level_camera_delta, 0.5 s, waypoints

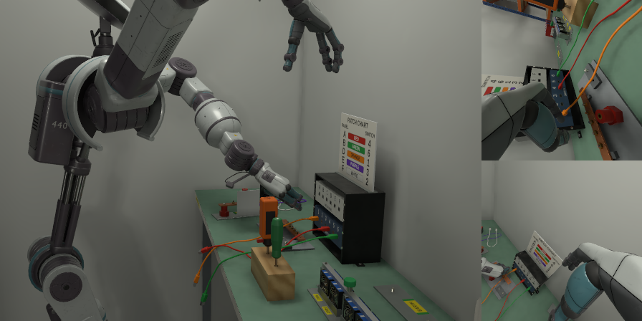R 182 14 1364, 0 100 0, 86 0 51, 119, tips 21 -14 152, 30 130 154, 6 130 155. L 190 484 1685, 64 68 36, -52 3 86, 7, tips 21 -38 153, 23 -78 155, 9 -54 92. Base. Camera 1470, 0 19 98, 100 -2 0

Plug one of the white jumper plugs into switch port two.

R500500500500500500500 L501511696500467501501t500500500i500500500m500500500 B500500500
